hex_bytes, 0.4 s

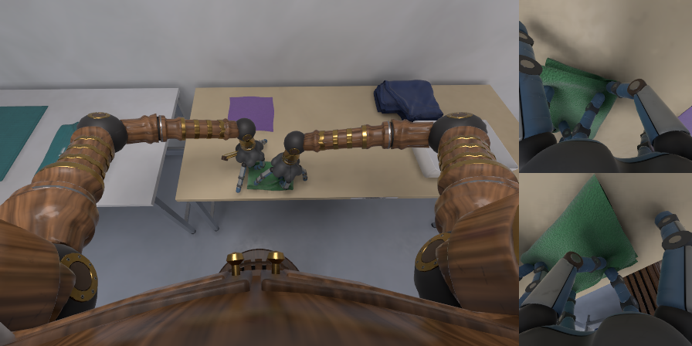R 100 871 419, -9 100 -3, 14 -2 -99, 1, tips 0 -12 175, 116 0 177, 0 9 173, -116 0 177. L -32 875 500, 8 100 4, -90 5 44, 12, tips 0 16 179, 145 0 159, 0 -16 179, -143 0 160. Base. Camera 1704, 0 88 47, 100 0 0

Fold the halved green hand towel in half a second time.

7E88817D3800800800FFB800800800800800800800800800800800800800800800800800800E26800800800800800800800800800800800800800800800
